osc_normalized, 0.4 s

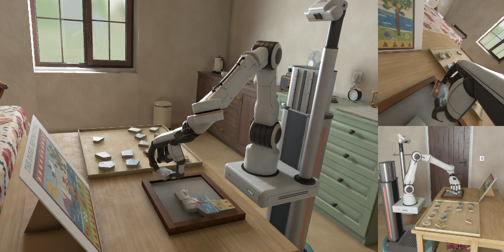R 577 111 56, 2 -3 -100, 45 -89 4, 31, tips 22 30 159, 23 103 160, 9 64 89, -14 61 79, -31 59 72. Base. Camera 930 988 529, -42 -86 -30, -90 43 7

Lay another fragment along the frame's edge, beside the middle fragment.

[0.109, 0.499, -0.046, -0.006, 0.009, -0.630, 0.76, 0.000, 0.000, 0.000, 0.000, 0.000, 0.000, 0.000, 0.000, 0.000, 0.000, 0.000, 0.000, 0.000, 0.000, 0.000, 0.000, 0.000, 0.000]
